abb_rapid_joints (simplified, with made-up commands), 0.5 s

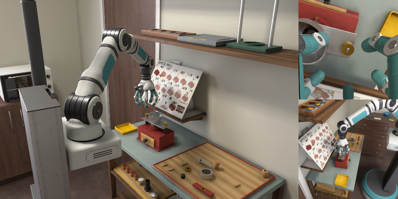R joints -40 44 76 0 60 -23, 556 411 236, -1 -1 -100, 47 88 -1, 79, tips 0 -54 147, 41 -13 147, 27 37 147, -25 35 147, -44 -14 147. Torso joints 811. Camera -193 -948 818, 46 82 -34, 87 -49 0
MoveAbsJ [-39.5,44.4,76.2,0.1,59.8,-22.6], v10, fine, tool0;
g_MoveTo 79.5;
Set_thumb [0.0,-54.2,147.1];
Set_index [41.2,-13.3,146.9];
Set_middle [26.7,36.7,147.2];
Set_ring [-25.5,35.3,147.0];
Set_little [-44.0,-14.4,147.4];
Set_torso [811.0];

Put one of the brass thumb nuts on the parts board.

MoveAbsJ [-39.4,46.1,76.5,-0.1,57.2,-25.5], v50, fine, tool0;
g_MoveTo 48.0;
Set_thumb [0.0,-34.0,146.5];
Set_index [28.2,-9.5,146.4];
Set_middle [17.7,23.8,146.6];
Set_ring [-17.0,23.0,146.4];
Set_little [-28.6,-9.2,146.8];
